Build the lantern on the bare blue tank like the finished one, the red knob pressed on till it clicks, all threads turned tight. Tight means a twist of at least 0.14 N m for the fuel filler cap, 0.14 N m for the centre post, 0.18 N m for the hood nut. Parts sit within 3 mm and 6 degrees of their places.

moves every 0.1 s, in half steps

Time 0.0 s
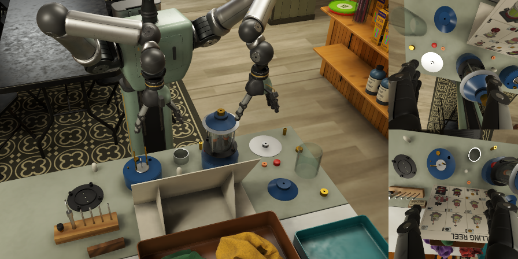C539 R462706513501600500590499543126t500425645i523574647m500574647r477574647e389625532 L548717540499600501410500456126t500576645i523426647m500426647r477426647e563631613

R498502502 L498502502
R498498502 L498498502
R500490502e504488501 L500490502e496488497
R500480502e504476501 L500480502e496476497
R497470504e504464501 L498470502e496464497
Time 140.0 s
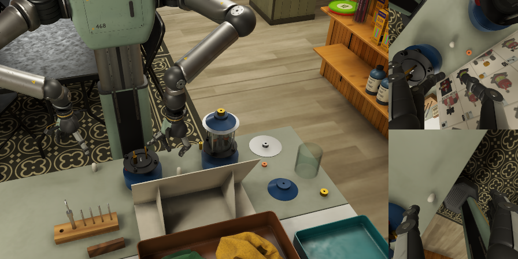C539 R371760546501600500422501563126t500422644i523577645m500576645r477576645e309655523 L477748520495600502592505460032t500525645i523401632m500476647r477402633e531638555

L566590496500448500500
L553598498500460500500r500493494
L541594498498468500500
L527578499498478500500r500496496
L515556499498488498500e490524498
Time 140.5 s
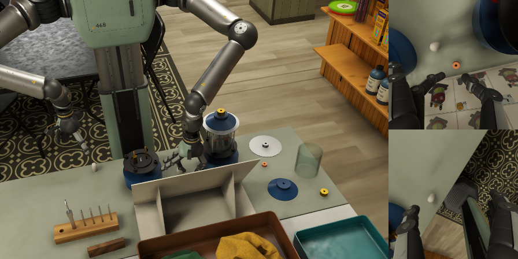C539 R371761546501600500422501563126t500422644i523577645m500576645r477576645e309655523 L489770520495600501599505489032t500525645i523401632m500476647r477397629e534653561

L506534499498494500500
L504518503500496500500r500497497
L502510502r500496496
Lr500496496
Lr500496496
Lr500496496
Lr500496496
L502500502
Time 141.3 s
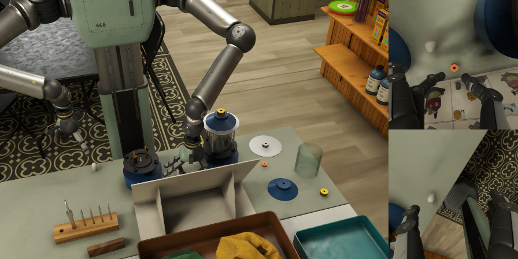C539 R371761546501600500422501563126t500422644i523577645m500576645r477576645e309655523 L490775519496600501600504493032t500525645i523401632m500476647r477401633e532656560

hold
hold
Lr500496496
hold
hold
L498502502
Lr500496496
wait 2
L498510500
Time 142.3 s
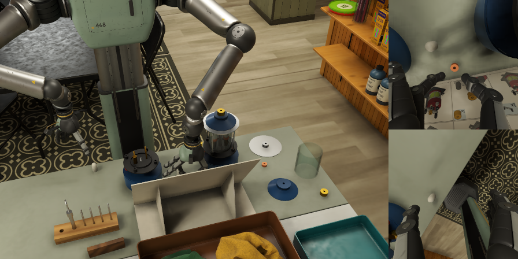C539 R371761546501600500422501563126t500422644i523577645m500576645r477576645e309655523 L490775519496600501600504493032t500525645i523401632m500476647r477402633e532656560

L496520499498500500500r500496496
L498534500
L500542500
L500542502
L500538502r500496496
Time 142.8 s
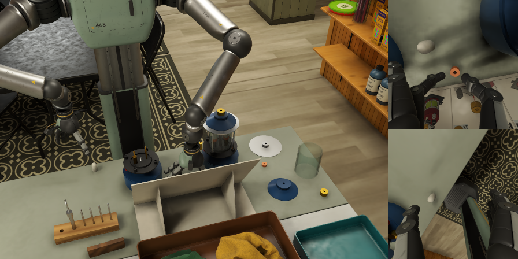C539 R371761546501600500422501563126t500422644i523577645m500576645r477576645e309655523 L489783519496600500600504493032t500525645i523401632m500476647r477402633e529661559

L502526502
L502514502
hold
L500506502r500496496
Lt500497500i500497497m500505499r500495495
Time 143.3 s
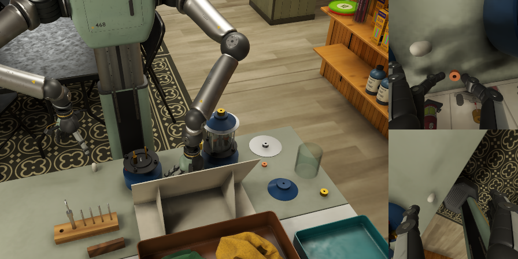C539 R371761547501600500422501563126t500422644i523577645m500576645r477576645e309655523 L489786519497600500600503493031t500525645i523401632m500476647r477403634e528663559

Lt500494500m500506499
Lt500490501m500506500
Lt500494500m500505500
L497506504m500504500
Lt500499500m500501500
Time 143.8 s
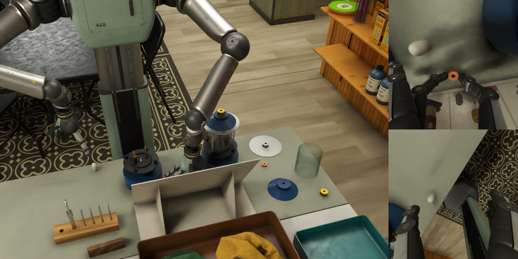C539 R371761547501600500422501563126t500422644i523577645m500576645r477576645e309655523 L490786519497600500600503493019t500519645i523401633m500483647r477402633e528663559

Lt500496499i500497498m500505498r500496497
Lt500495498i500501500m500507497r500499500
Lt500494498i500503502r500502502
Li500506504m500506498r500505504
Lt500495499i500506505r500505504
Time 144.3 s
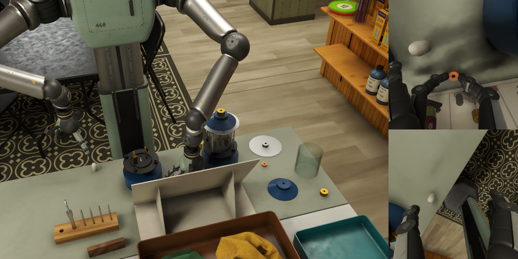C539 R371761547501600500422501563126t500422644i523577645m500576645r477576645e309655523 L489786519497600500600503493017t500518644i523404634m500484646r477403634e528663559

Li500507505r500504503
Li500507504
L497498504
L497488504i500505503r500502501
L500462502
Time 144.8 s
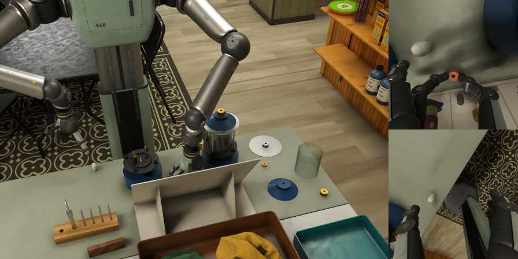C539 R371761546501600500422501563126t500422644i523577645m500576645r477576645e309655523 L489785519496600500600504493017t500518645i523413640m500484646r477408637e528663559

L502432502i500503502r500502502e524448501
L497412504500502500500r500504502
L491406506500504500500
L473410505500512500500
L452424505502520500500r500503502
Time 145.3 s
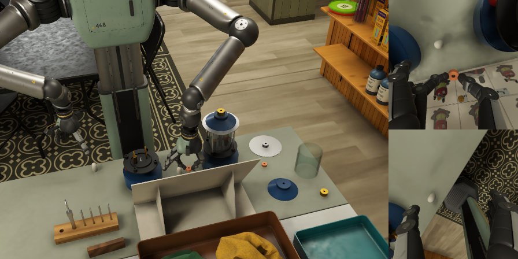C539 R371761547501600500422501563126t500422644i523577645m500576645r477576645e309655523 L486763519496600499599504489017t500518645i523416642m500484646r477413640e534649560

L432432505502528500500
L422432505500532498500
L411434505500536498500e450454454
L407446508500538498500e440458452
L402454510500540500500
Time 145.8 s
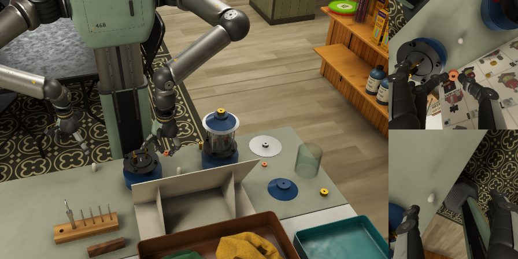C539 R371761546501600500422501563126t500422644i523577645m500576645r477576645e309655523 L464745520497600501591503459017t500518645i523416642m500484646r477415642e524639550

L400460509502540500500
L403466508502540500500
L407474507500540500500
L417490506500534500500
L440510505500526500500
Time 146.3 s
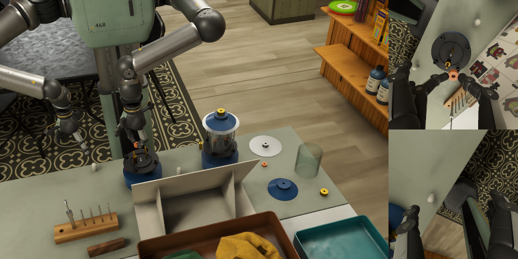C539 R371761546501600500422501563126t500422644i523577645m500576645r477576645e309655523 L439737521498600503571504430017t500518645i523416642m500484646r477415642e504635540

L465526503500516502500
L487532504e479506492
L499528504e489504496
L502516502e494506497
L500508502e500502500
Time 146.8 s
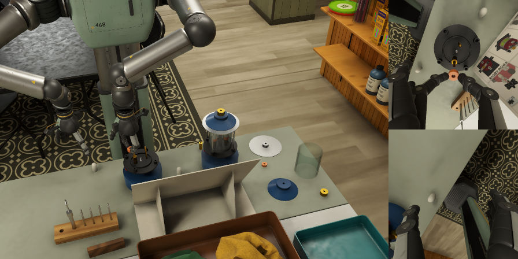C539 R371761546501600500422501563126t500422644i523577645m500576645r477576645e309655523 L434743521497600503566504425017t500518645i523416642m500484646r477415642e498638538

Le500498500
hold
hold
hold
L504502503
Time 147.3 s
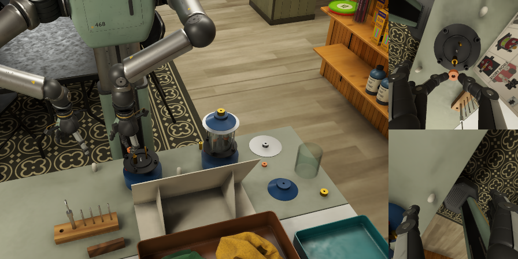C539 R371761546501600500422501563126t500422644i523577645m500576645r477576645e309654523 L434743521497600503566504425017t500518645i523416642m500484646r477415642e498638538

hold
hold
hold
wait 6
L503502505498500498500
L507502507
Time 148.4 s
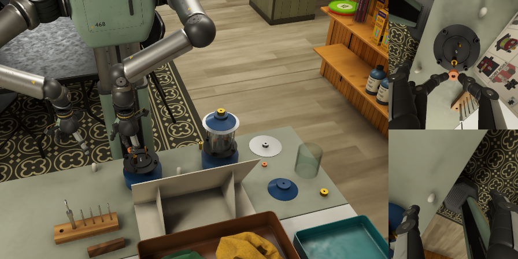C539 R371761546501600500422501563126t500422644i523577645m500576645r477576645e309654523 L434743522498600502566503425017t500518645i523416642m500484646r477415642e498638538

L508502510498500500500
L510504510498500500500
L508506510496500499500
L507508507
L505510505
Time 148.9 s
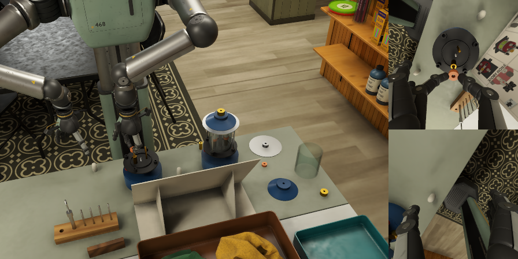C539 R371761546501600500422501563126t500422644i523577645m500576645r477576645e309654523 L436744523498600500566501425017t500518645i523416642m500484646r477415642e500639539

L503512505
L502512502
L502512502
L502512502
L502512502
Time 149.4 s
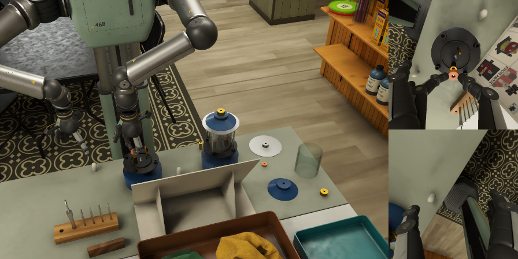C539 R371761546501600500422501563126t500422644i523577645m500576645r477576645e309654523 L436747523499600501566501425017t500518645i523416642m500484646r477415642e499641539

L502510502
L502510502
L500512502
L500512502
L502512502
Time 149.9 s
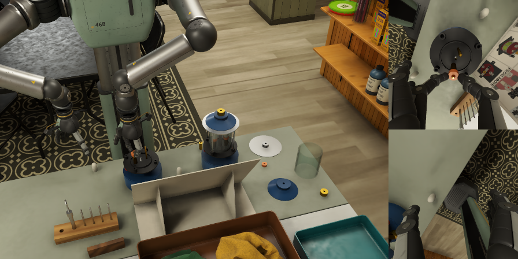C539 R371761546501600500422501563126t500422644i523577645m500576645r477576645e309654523 L436750523499600501566501425017t500518645i523416642m500484646r477415642e499642539

L502512502
L500512502
L500512502
L502510500
L502500502
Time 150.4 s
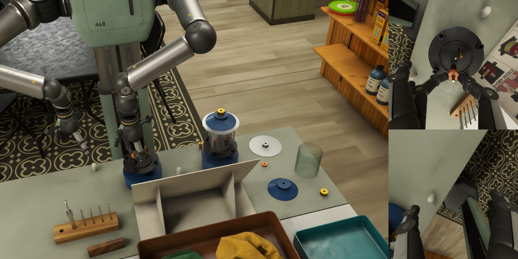C539 R371761547501600500422501563126t500422644i523577645m500576645r477576645e309654523 L436752523498600501566501425016t500518645i523416642m500484646r477415642e499644539

hold
hold
hold
hold
hold
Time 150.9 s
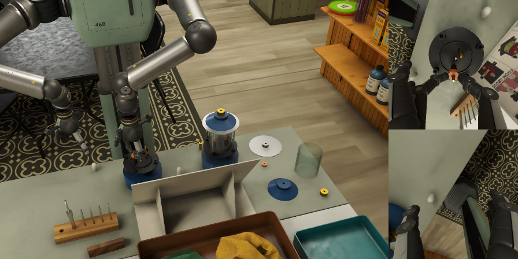C539 R371761546501600500422501563126t500422644i523577645m500576645r477576645e309654523 L436752524499600501566501425017t500518645i523416642m500484646r477415642e499644539

hold
Ri500503499r500503499
Rt500501500i500511495m500499500r500511495
Rt500502501i500519489m500498501r500519490
Ri500519488r500518489
Ri500516488r500513491
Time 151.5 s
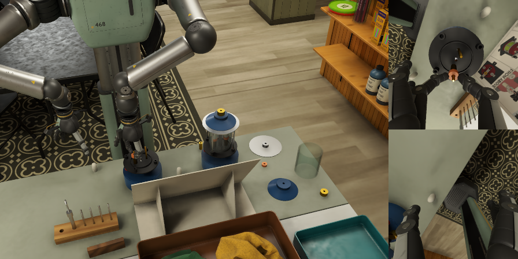C539 R371761546501600500422501563126t500423644i523593637m500575646r477592637e309654523 L436752524499600501566501425017t500518645i523416642m500484646r477415642e499644539

Ri500510492m500499501r500509493
Rr500507494
hold
Rt500502500m500498500 Lm500504499
R504504501t500505500m500495500 L502502500t500498500m500502500
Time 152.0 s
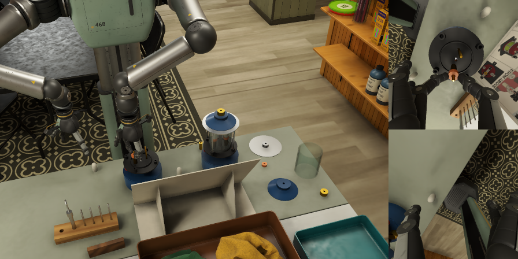C539 R371761546501600500422501563126t500424645i523603629m500574647r477600632e309654523 L436752524499600501566501425017t500518645i523416642m500484646r477415642e499644539

R509506498t500508500m500492500 Lt500501500m500500499
R520512494500502500500t500510500m500490500 Lm500500499
R529518489502502502500t500511500m500490500 L500502502500498500500t500501500m500499500
R538524485502502502500t500509500m500489500 Lt500501500m500499500
R544528482502504502500t500508500m500489500 L502500502500500500500
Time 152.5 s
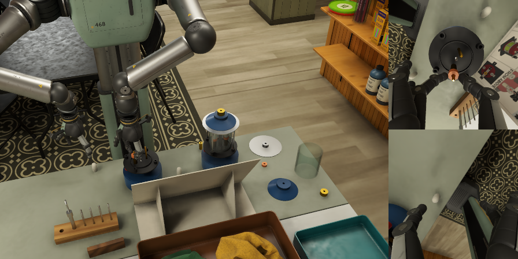C539 R377764544500600501423499564105t500438645i523603629m500560647r477599632e317657519 L436752523499600501566501425020t500519645i523416642m500482646r477415642e498644539

R547528480502504502500t500506500m500489500 L502490502t500502500m500498500
R544526482502502502500t500506500m500489500 L504478503m500499500
R533522488502502502500t500506500m500489500 L509460506t500502500i500491495m500499500r500492495
R524516492t500507500m500489500 L517444509500498500500i500488492m500499500r500488492
R517510495500502500500t500508500m500489500 L542436516500492500500i500487491r500488492
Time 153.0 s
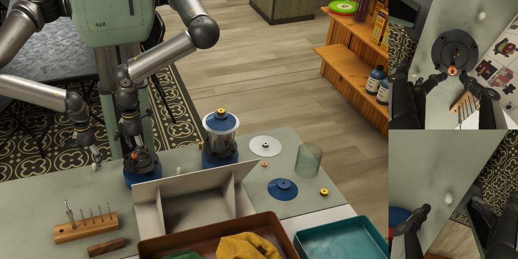C539 R386770539498600503425497566080t500445646i523603629m500544647r477599632e329662514 L438743524499600501567501425023t500521645i523409638m500481646r477409639e502639539

R513508496t500509500m500488500 L571436522500486500500i500490492r500490493
Rt500509500m500488500 L596442529500484500500i500492494r500493494
R506502501t500509500m500488500 L606448531500482498500e596452553
R504502501t500509500m500493500 L610452531500480498500r500496496e592452563
Rt500509499m500494499 L610456533500480498500e588450572
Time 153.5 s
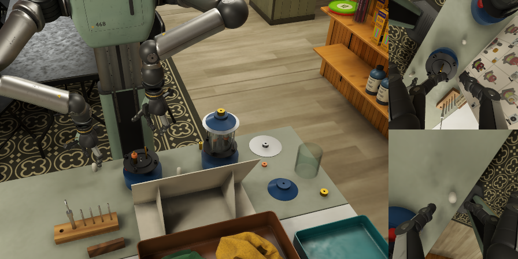C539 R389771538498600503425497566053t500457646i523603629m500528647r477599632e331663514 L462727530499600500577501437024t500522645i523398629m500480646r477400632e526627552

Rt500509499m500496499 L608460533500480498500e581444579
Rt500510500m500497500 L610458531500480498500e580450591
Rt500512500m500498500 L608458531500480500500e576466600
Rt500501500 L608460533500480500500
Rt500504499i500498502m500492498r500502498 L600462530500482498500e553476596
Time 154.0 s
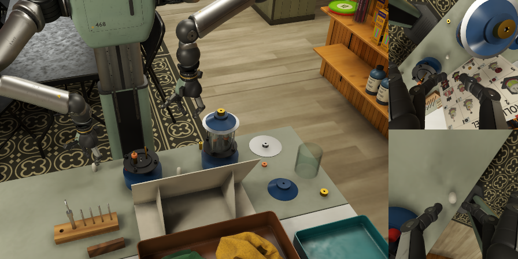C539 R388771538498600503425497566037t500469645i523603629m500524646r477599632e330663514 L492716539499600499588500452024t500522645i523398629m500480646r477401632e548617577

Rt500502500i500499500m500499500r500504497 L585468525500484498500e533470580
Rt500505500 L560476518500488498500e520476557
Rt500505500i500501499m500503501 L537486511502492498500
Rt500501500m500500501 L521492506
Rt500503499i500502498m500494498r500498501 L511498504500498498500
